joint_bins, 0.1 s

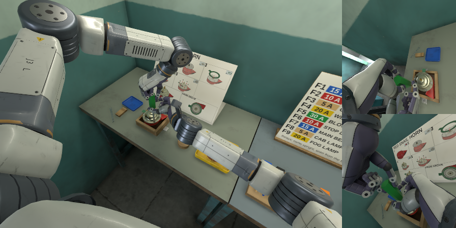R joints 52 -1 -81 77 -6 -26 139, 535 298 164, -2 95 -31, 100 2 0, 23, tips 15 21 124, 15 73 125, 6 43 74, -10 41 66, -21 40 59. L joints 106 36 -120 88 95 -106 164, 534 304 207, -1 0 -100, 46 -89 0, 11, tips 15 -27 124, 15 -63 125, 6 -44 67, -10 -40 59, -21 -40 54. Torso joints 775. Base. Head 24 48. Camera 122 32 645, 61 27 -74, 41 -91 0

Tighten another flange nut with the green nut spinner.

128 128 128 128 128 128 128 60 128 128 128 128 128 128 128 128 128 128 128 128 128 128 128 133 133 125 145 109 138 104 0 128 128 128 128 128 128 128 128 127 128 128 128 128 128 127 128 128 128 128 128 128
